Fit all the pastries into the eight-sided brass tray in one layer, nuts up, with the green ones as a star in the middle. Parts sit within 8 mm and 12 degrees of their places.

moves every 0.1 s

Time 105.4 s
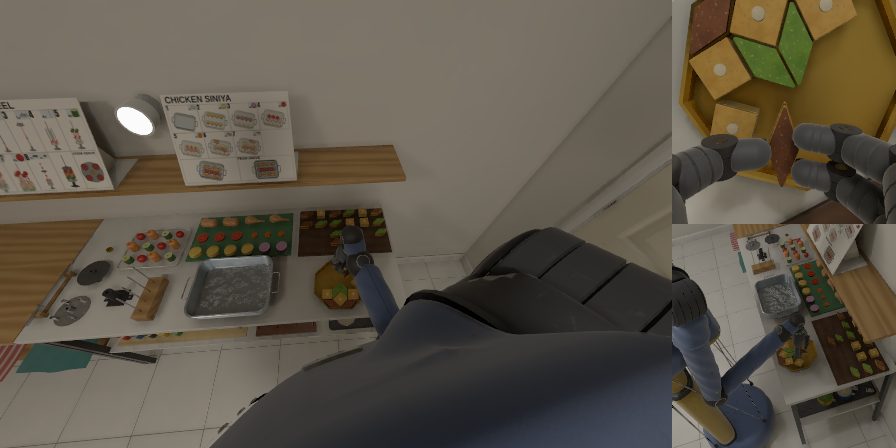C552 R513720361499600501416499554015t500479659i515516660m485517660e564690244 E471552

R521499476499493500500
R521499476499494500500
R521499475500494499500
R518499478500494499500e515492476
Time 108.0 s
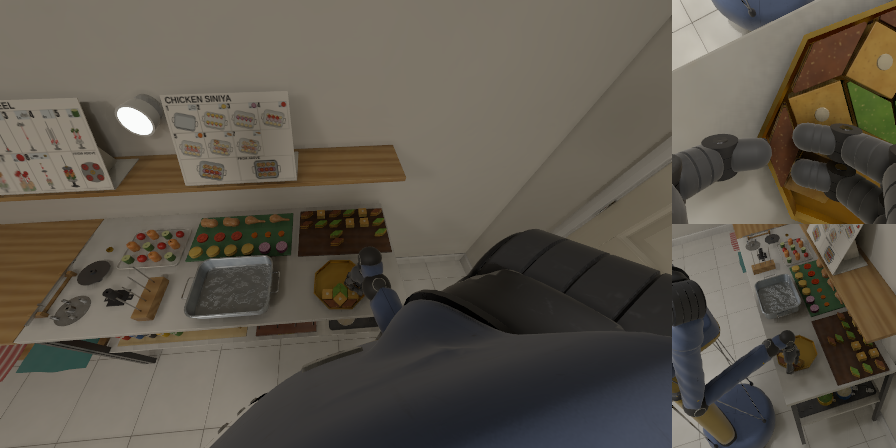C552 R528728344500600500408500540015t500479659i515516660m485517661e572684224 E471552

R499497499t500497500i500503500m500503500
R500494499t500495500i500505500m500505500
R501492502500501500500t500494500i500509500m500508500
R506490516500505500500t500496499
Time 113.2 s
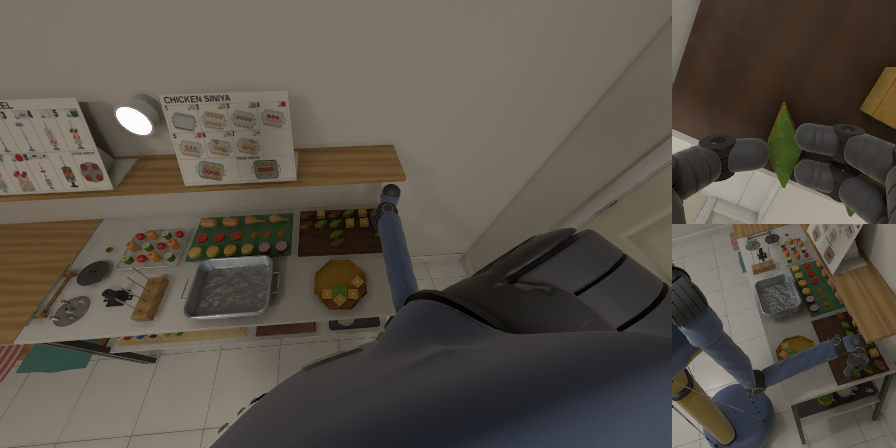C552 R557729421500600500456500590018t500477658i515517660m485519660e560688294 E471552

R499493499
R497492495500502500500
R493495487500506500500m500496499
R488496479500508500500t500504499e509502487
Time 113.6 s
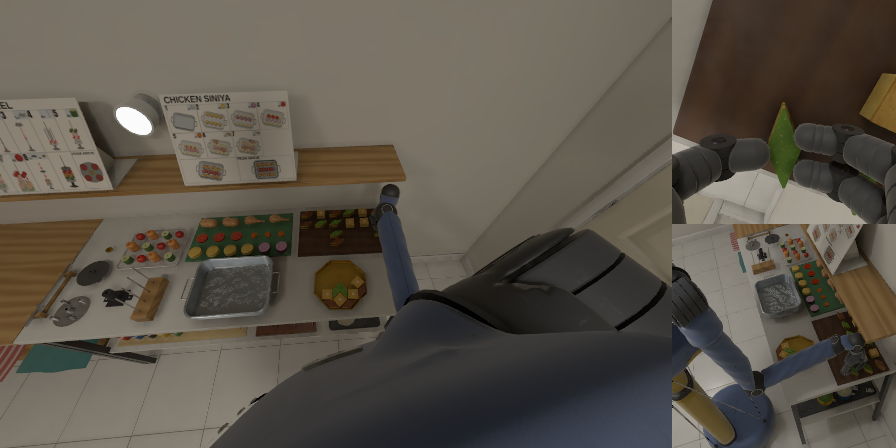C552 R556727418500600500460500592017t500478658i515517660m485519660e561688292 E471552

R485495474500509500500i500497499e511502483
R484489472500509500500t500505498m500496498
R484482472500509500500
R484481472499508500500t500506498i500496498m500495498
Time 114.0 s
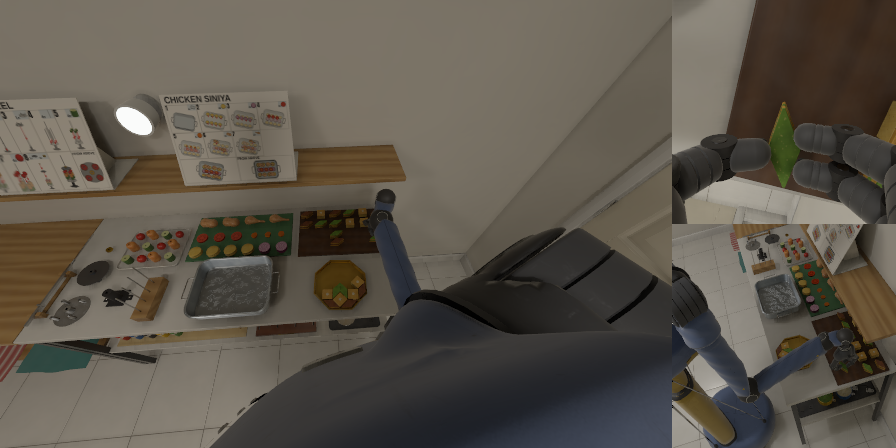C552 R549722406500600501474499596016t500479659i515517660m485518660e568689285 E471552

R484488472499508500500
R483494473499509501500
R483498472499509501500
R483498472500508500500
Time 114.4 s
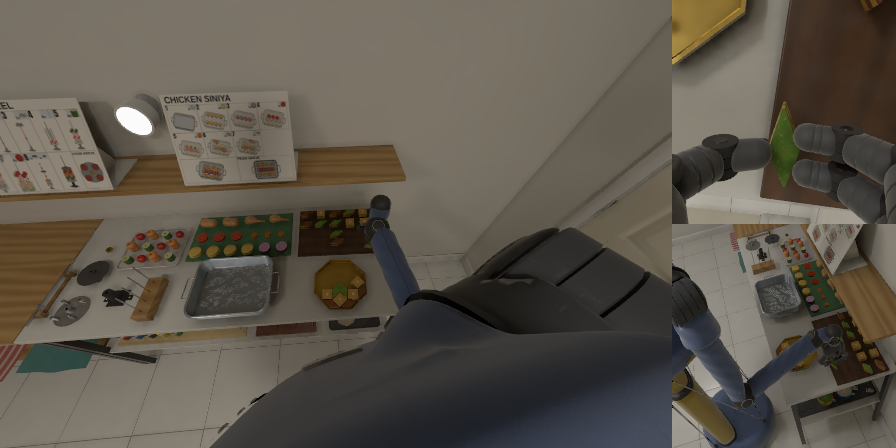C552 R541720395500600500486500599015t500479659i515516660m485518660e573689277 E471552

R483499471500508500500
R483499472499509501500
R484499472499509501500
R483499472500508500500
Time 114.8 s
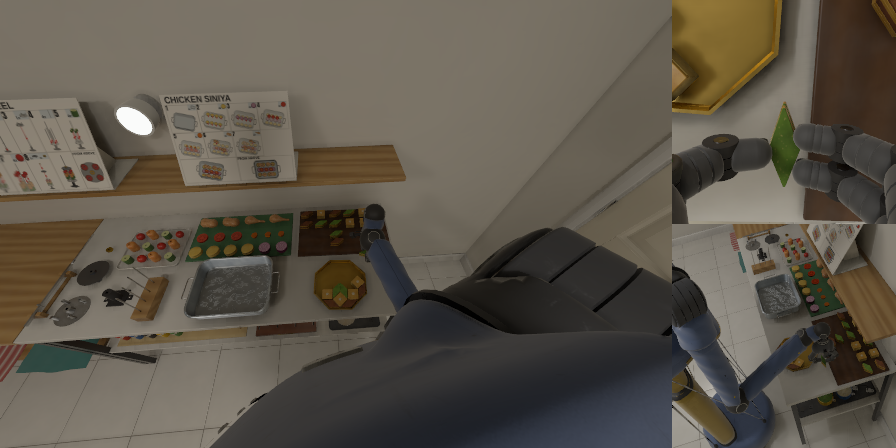C552 R534720383500600500499500600015t500479659i515516660m485518660e577689270 E471552

R483498472500508500500
R484498472499509500500
R484499472499509501500e511498489
R483499472500508501500e510498489
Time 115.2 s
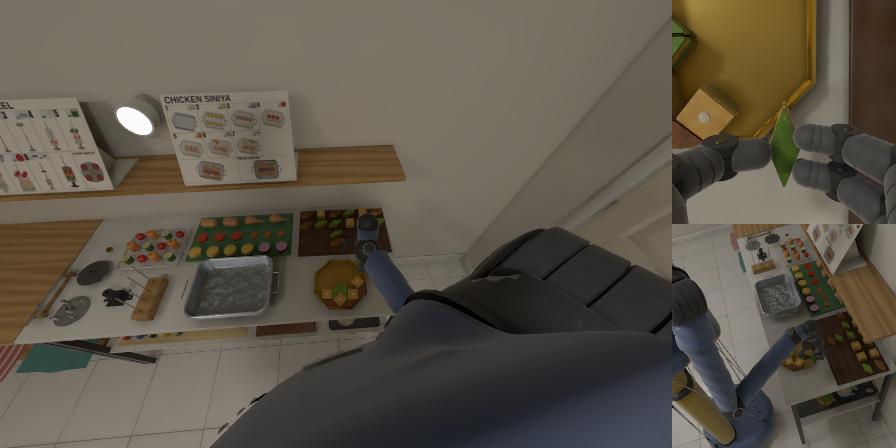C552 R527720372500600500512500599015t500479659i515516660m485518660e584687264 E471552

R483499472500508500500e509497488
R483498472500509500500e509497489
R484499472499509500500e509497490
R483499472499508501500e508497491
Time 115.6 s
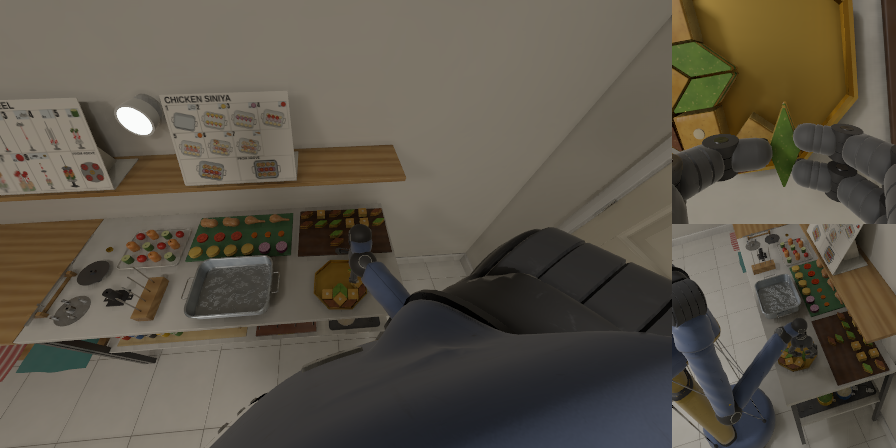C552 R520720361501600500524499597015t500479659i515516660m485517660e590686261 E471552

R483499472500508501500e508497491
R485499475500509501500
R489498480499509500500
R493498487499507500500
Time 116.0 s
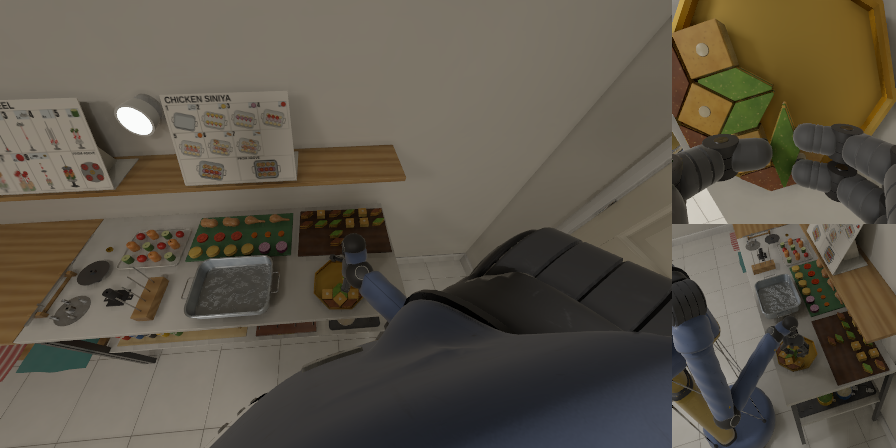C552 R515720351501600500536500593015t500479659i515516660m485517660e595684259 E471552

R496499494
hold
hold
hold
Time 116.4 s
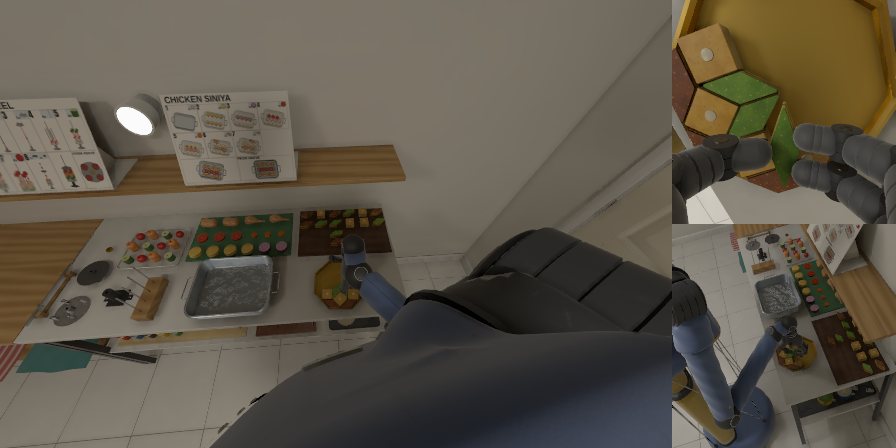C552 R514720351500600500538500593015t500479659i515516660m485517660e595684259 E471552

R499502498500504500500
R498506498500508500500
R498509498500507500500
R499510499
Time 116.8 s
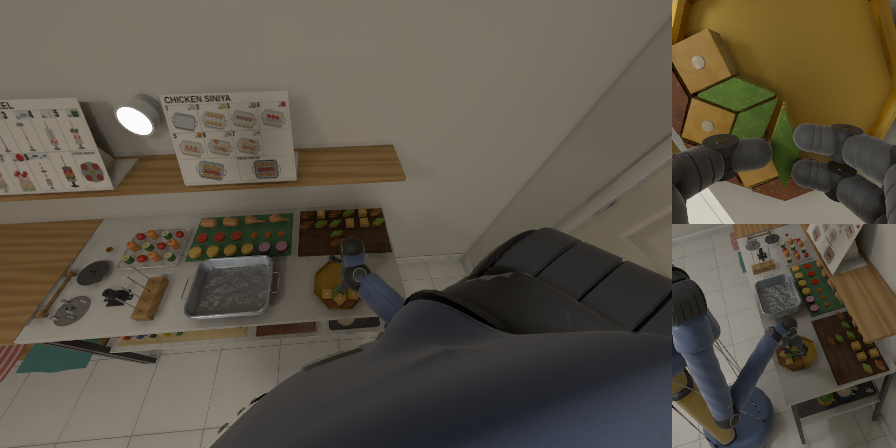C552 R514723351500600499546500589015t500479659i515516660m485517660e594684258 E471552

R500511498501500500500
R500511498
R501509498
R501505498
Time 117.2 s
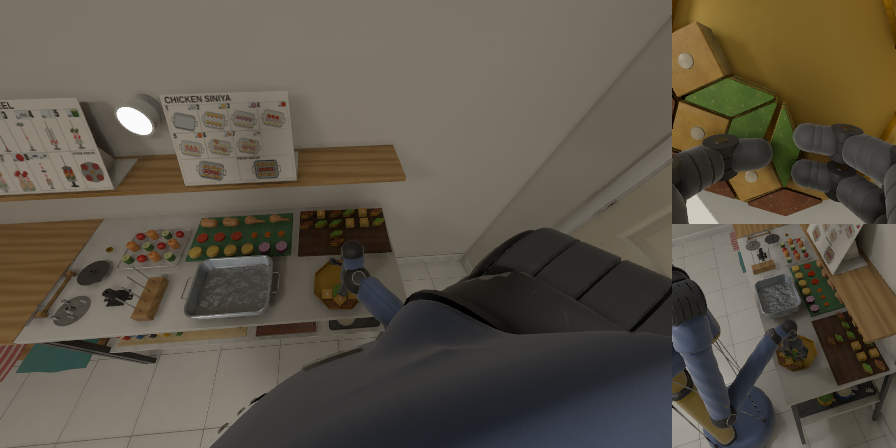C552 R514727350500600500545500589015t500479659i515516660m485517660e592684255 E471552

hold
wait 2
Rt500503498i500498499m500498499
Rt500499500i500499500m500500501
R499497499t500498500i500502500m500502500
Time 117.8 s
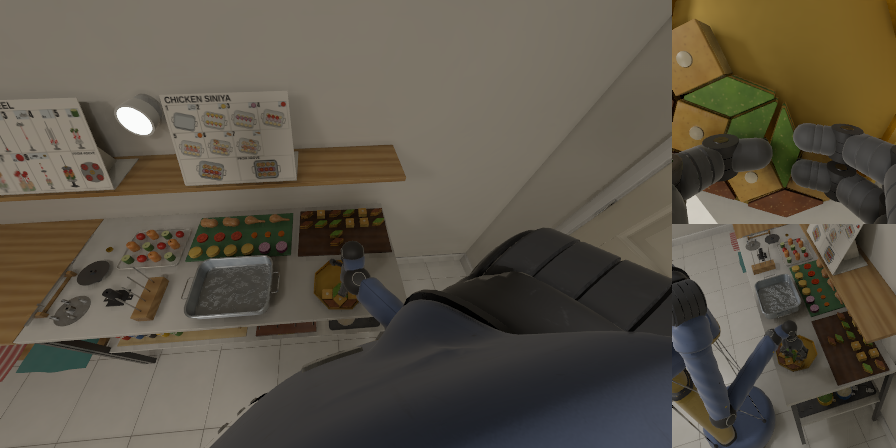C552 R514728350500600500545500589015t500479659i515516660m485517660e592684254 E471552

Rt500497500i500503500m500503500
R500494499t500494500i500508500m500507500
R500492502500499500500t500488500i500514501m500514500
R501489515500497500500
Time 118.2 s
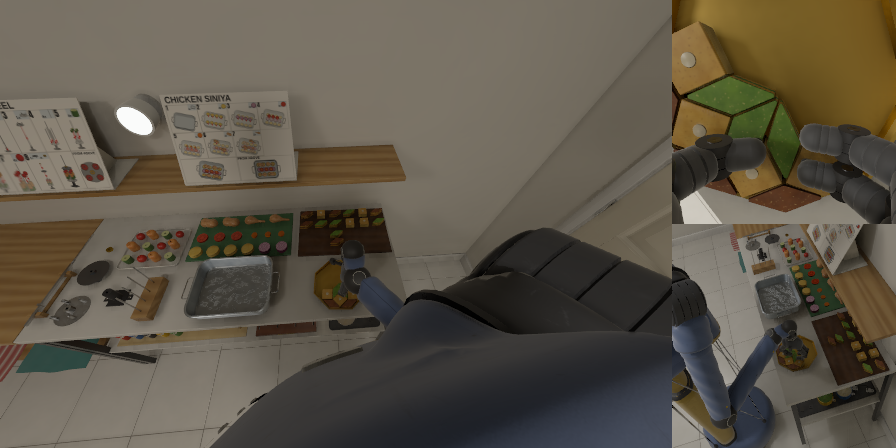C552 R514726351500600500545500589028t500473659i515523660m485524660e593684255 E471552

R501489531500494500500i500509500
R501493542500492500500t500498500
R501497547500492500500
R502498549500492500500
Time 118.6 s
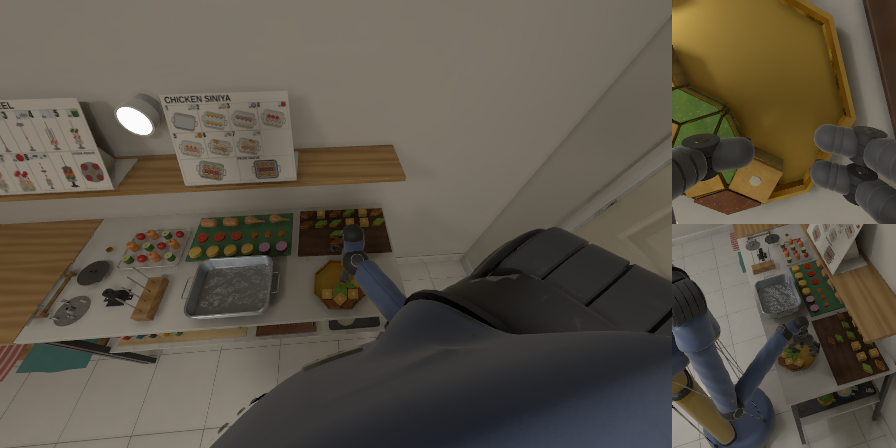C552 R515724367500600500535500594043t500466659i515532660m485532660e583687265 E471552

R502498549501492500500
R502498548501492499500
R502498548501492499500
R502497548501492500500e478499536
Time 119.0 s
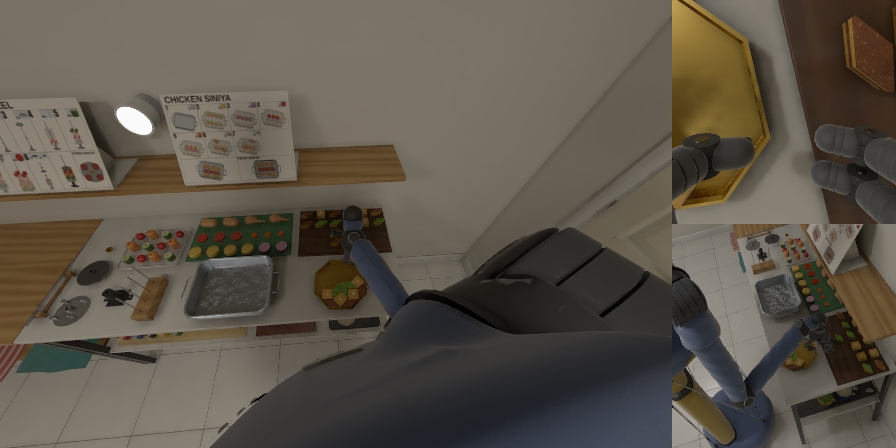C552 R516724388500600499524501597043t500466659i515532660m485532660e571689279 E471552

R502498548501492500500e477498535
R502502548501493500500
R502506548501493500500
R502505548502492500500
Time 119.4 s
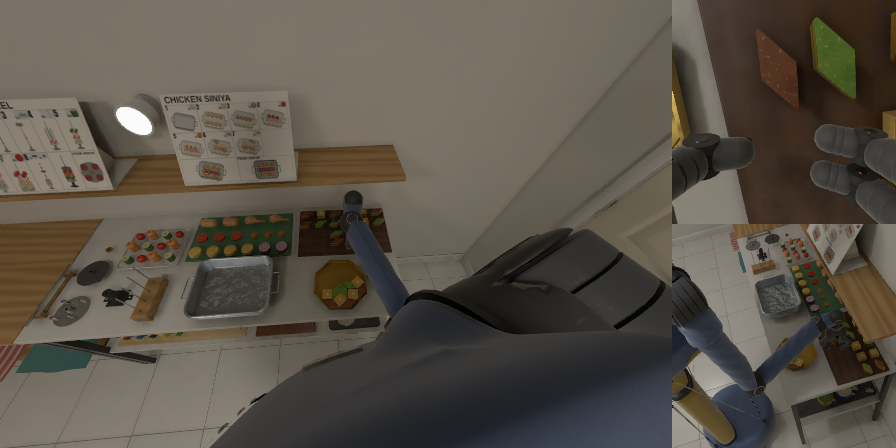C552 R517725409499600498513502599043t500466659i515532660m485532660e560688293 E471552

R502501548502492499500
R502499548502492499500
R502498546502492500500
R502498536501492500500
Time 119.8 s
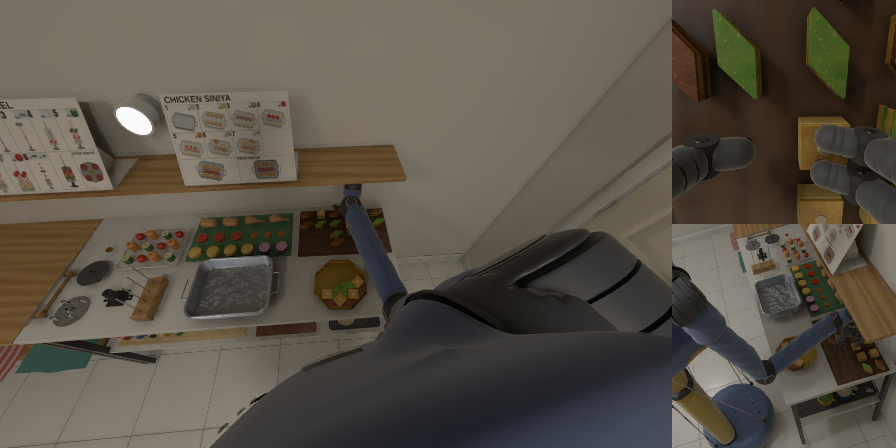C552 R518726430500600499500501600043t500466659i515532660m485532660e551684308 E471552

R501497523501493500500
R500497510
R500498502502499500500
hold
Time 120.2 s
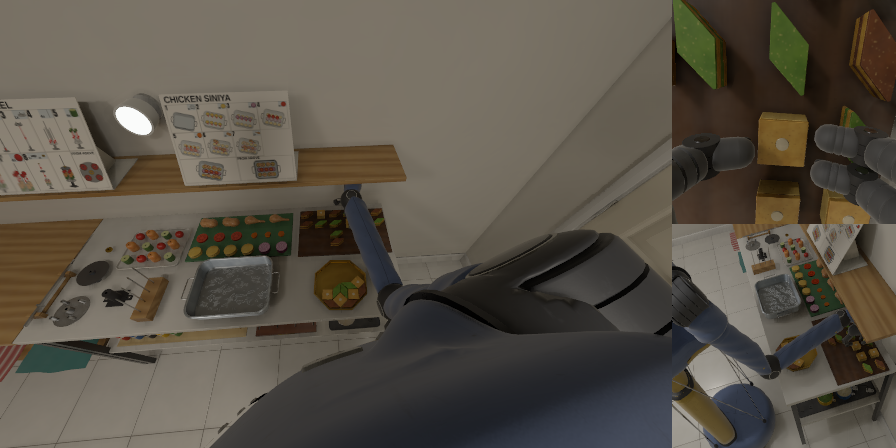C552 R519726436500600500494500600043t500466659i515532660m485532660e548683313 E471552

hold
R499503498
R499508497
R500506497
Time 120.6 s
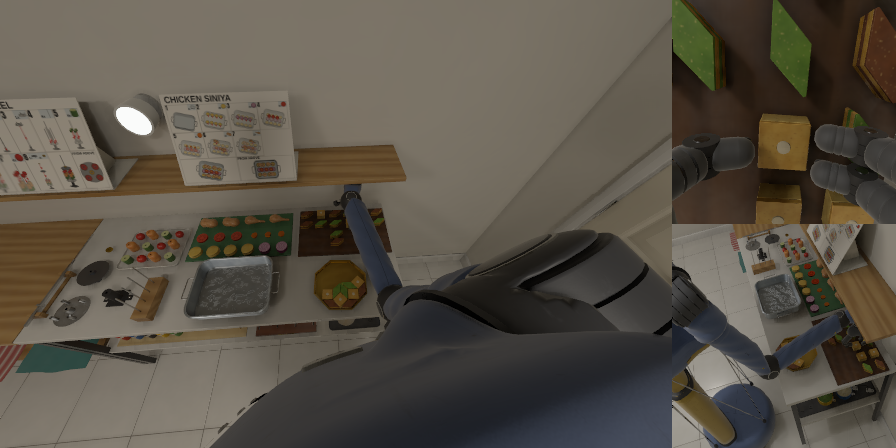C552 R519728436500600500494500600043t500466659i515532660m485532660e548683312 E471552

hold
R500498499
hold
Rt500507500i500496500m500495500
Ri500495500
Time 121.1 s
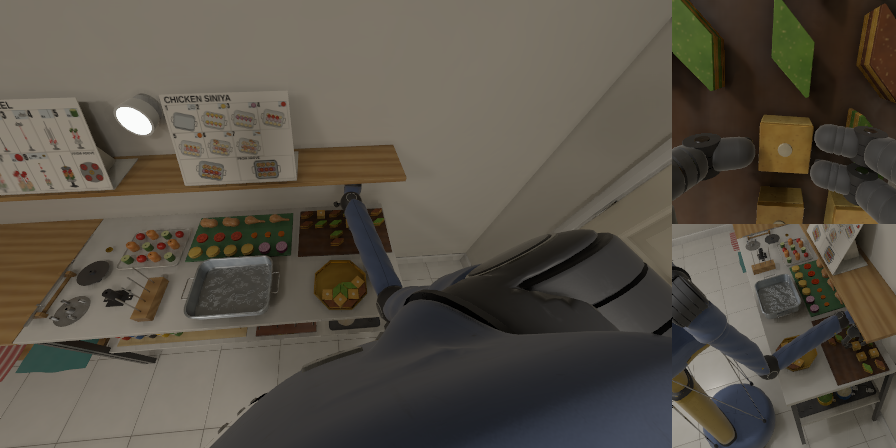C552 R519729436500600500494500600041t500468659i515532660m485531660e548683312 E471552

Rt500506500m500495500
R500499499t500503499i500495500m500495499
Rt500499499i500499500m500499500
Rt500501498i500499499m500498499
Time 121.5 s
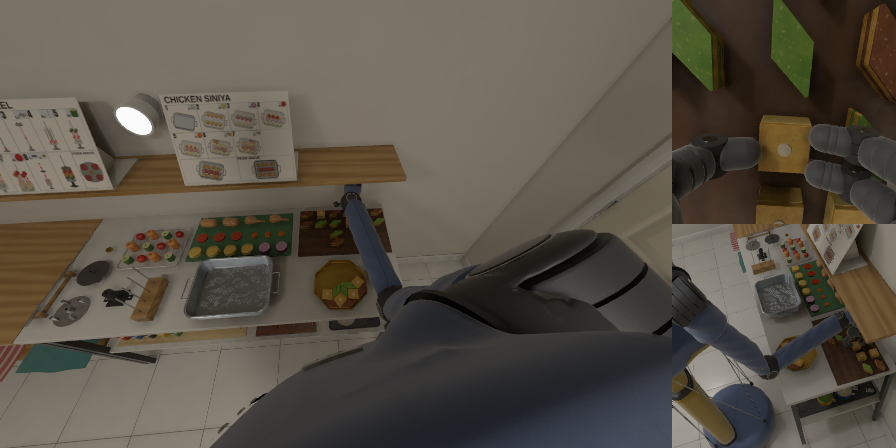C552 R519729436500600500494500600033t500472659i515528660m485528660e548683312 E471552

Rt500503498i500498499m500498499
Rt500502498i500499499m500499499
Rt500503499i500498500m500497500
Rt500503499i500497499m500497499
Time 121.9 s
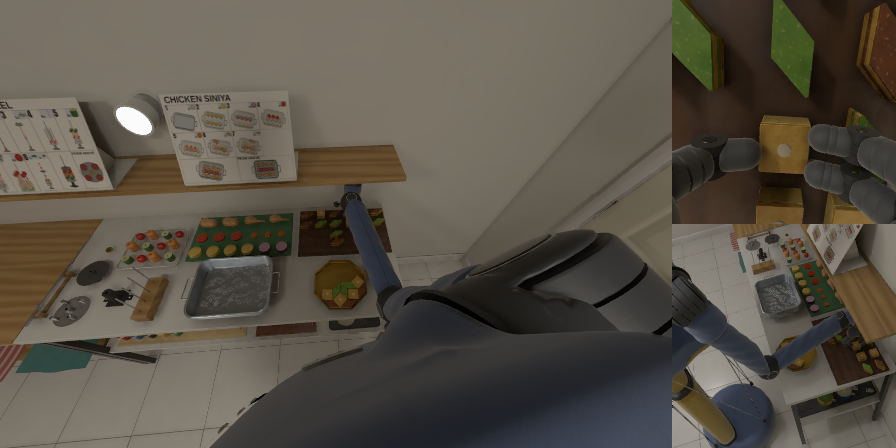C552 R519729436500600500494500600032t500472658i515527660m485527660e548683312 E471552

R499498499t500504499
R499495499i500496499m500496499
R500492497t500505498
R501492490500498500500
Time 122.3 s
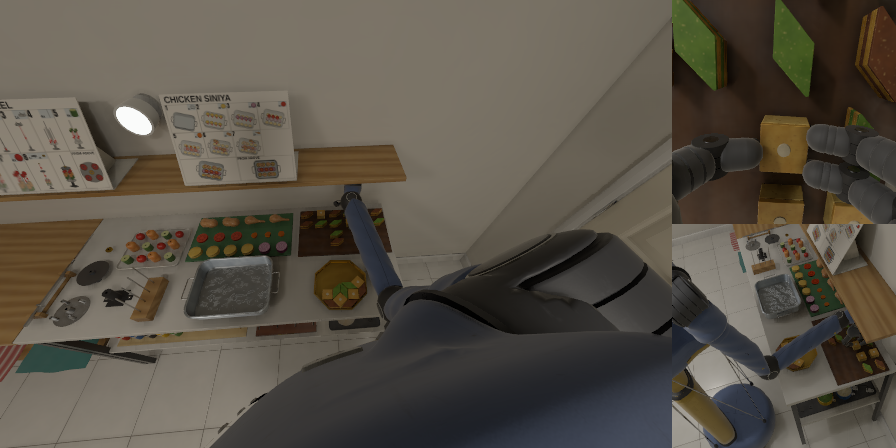C552 R519727435500600500494500600031t500473658i515526660m485526660e548683312 E471552

R501496481500495500500m500496499
R501498474500493500500i500496499
R502499470500493500500t500504499
R502498469500494500500
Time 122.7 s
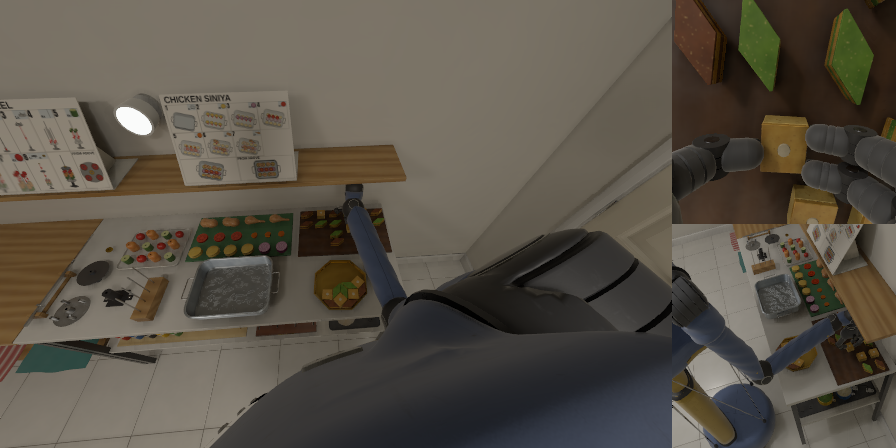C552 R520727424500600501484499599029t500473658i515525660m485525660e551686303 E471552

R502499468500494500500
R502499468499494500500
R502498469499493500500
R501491469499493500500
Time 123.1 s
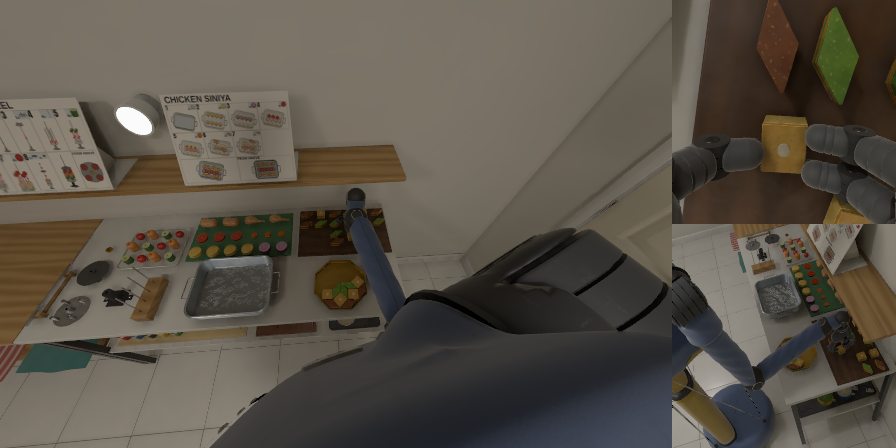C552 R521727412500600500475499597028t500474658i515525660m485525660e555689291 E471552

R499484469500494500500e513503482
R492481471500494500500e512502487
R486484473499493500500e506501489
R482491474499493500500e501501489
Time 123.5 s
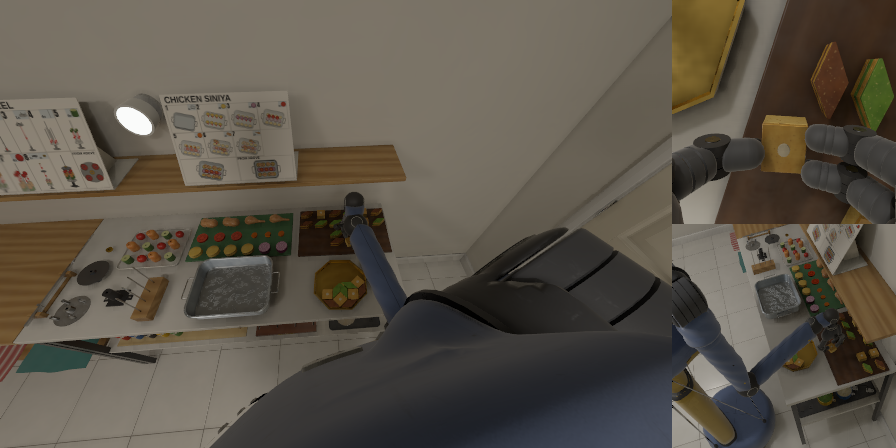C552 R517720400500600501465499594028t500474658i515525660m485525660e560690284 E471552

R481496474499493500500e500502487
R482498474499494500500e500502485
R483498474500494500500e500502485
R482499474500493500500
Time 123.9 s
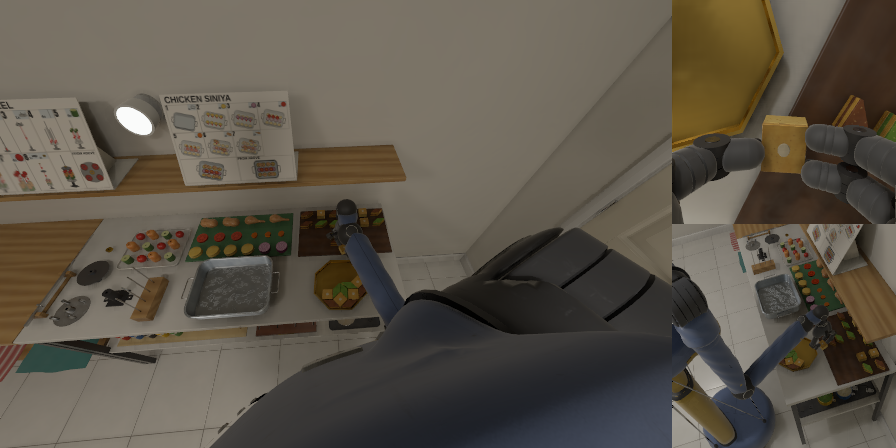C552 R509720389500600501457499590028t500474658i515525660m485525660e561690278 E471552

R482499473499493500500
R482499473499494500500
R482499474500494501500
R482499474500493501500
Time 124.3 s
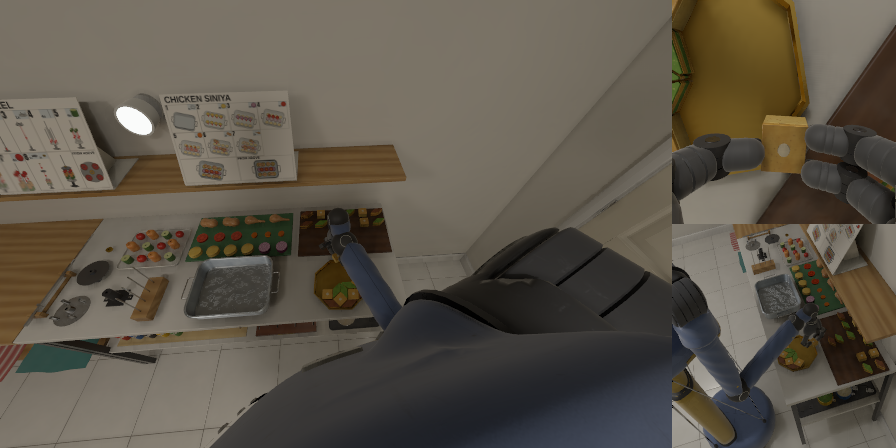C552 R502720378500600501448500585028t500474658i515525660m485525660e563691272 E471552

R483498474500493500500
R483498474500494500500
R483499473499494500500
R482499473499493500500t500504498i500496498m500496499
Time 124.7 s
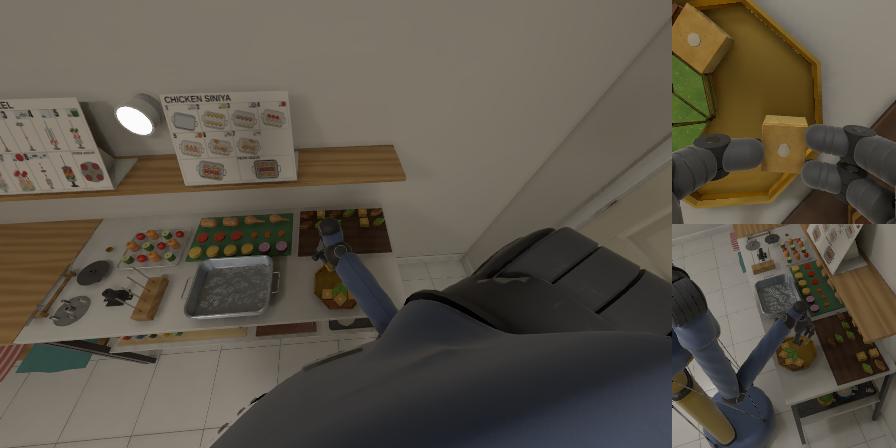C552 R494720368501600500440500580028t500474658i515525660m485525660e565691267 E471552

R482498474500493501500
R482499474500494501500
R483499474499494500500
R486499479499493500500
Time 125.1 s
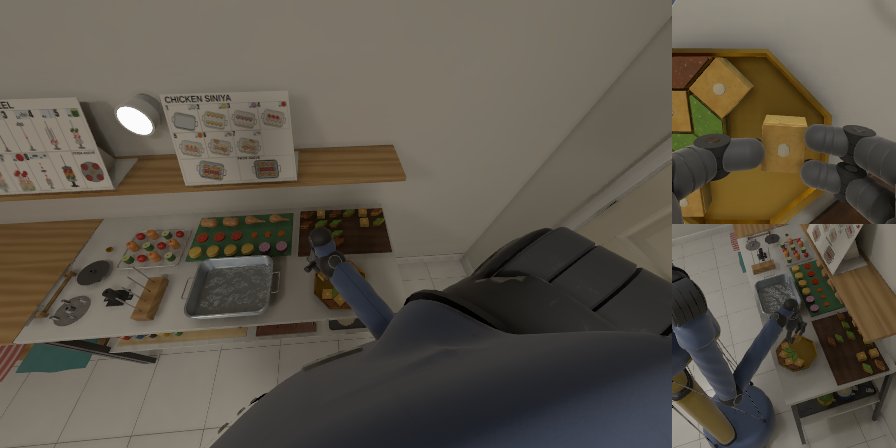C552 R487720357501600500432500574028t500474658i515524659m485524660e567691263 E471552

R490499485500494501500
R494499491500496501500
hold
hold
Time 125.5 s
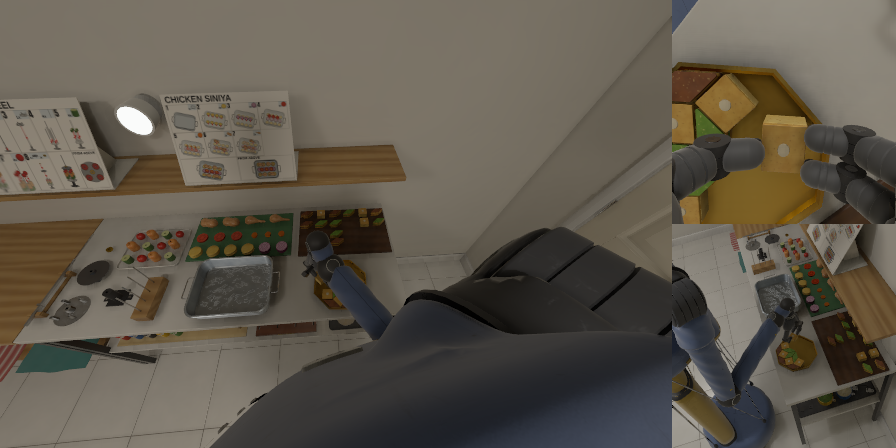C552 R485720355500600500429500570028t500474658i515524659m485524660e567691261 E471552

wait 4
R500499499
hold
hold
hold
R501502497500501500500
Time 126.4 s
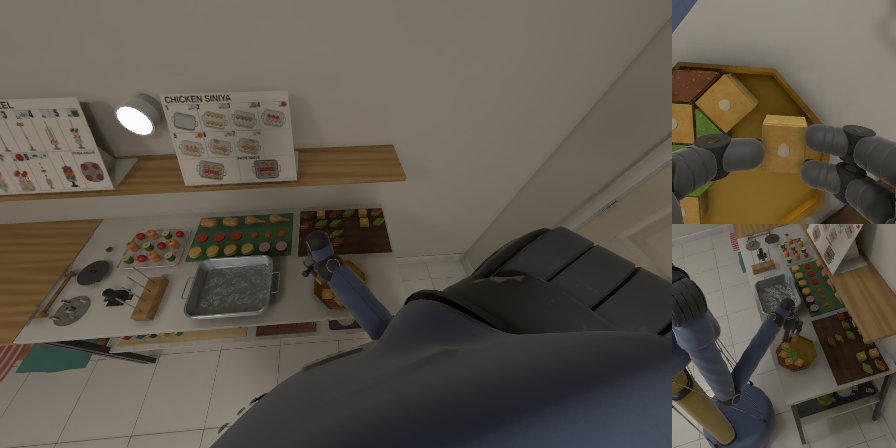C552 R485720355500600500429500570028t500474658i515524659m485524660e566691260 E471552

R502506496
R501509496
R500510498
R499511499
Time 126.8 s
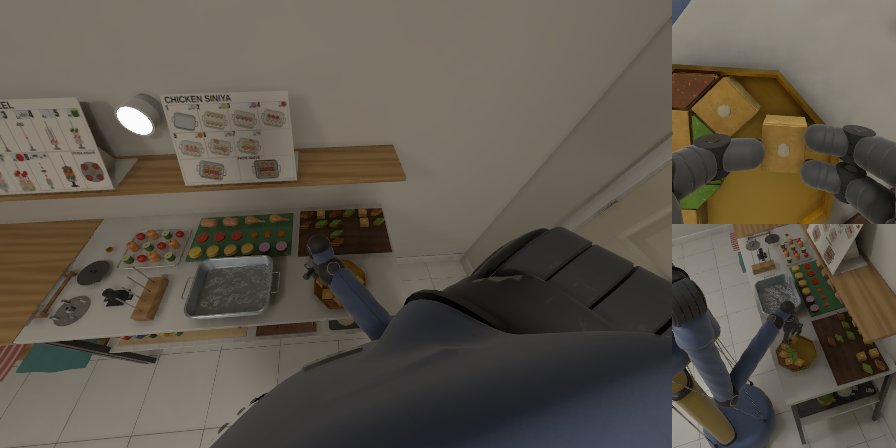C552 R486724354500600500430500571028t500474658i515524659m485524660e567691258 E471552

R499511498
R499508498
R499505499
hold
